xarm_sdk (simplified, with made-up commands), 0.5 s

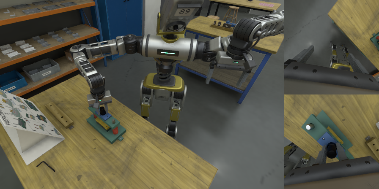R 394 -301 135, 0 0 -100, 49 -87 0, 31. L 354 238 389, 0 0 -100, 0 -100 0, 110. Base. Camera 916 4 776, -73 -13 -67, -19 98 1
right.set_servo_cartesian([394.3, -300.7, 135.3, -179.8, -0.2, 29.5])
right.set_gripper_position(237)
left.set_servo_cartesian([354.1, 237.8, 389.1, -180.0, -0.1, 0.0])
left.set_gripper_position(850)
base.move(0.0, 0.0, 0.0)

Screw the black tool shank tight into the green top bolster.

right.set_servo_cartesian([394.3, -300.6, 135.3, -179.8, -0.2, -22.4])
right.set_gripper_position(0)
left.set_servo_cartesian([354.1, 237.7, 389.1, -180.0, -0.1, 0.0])
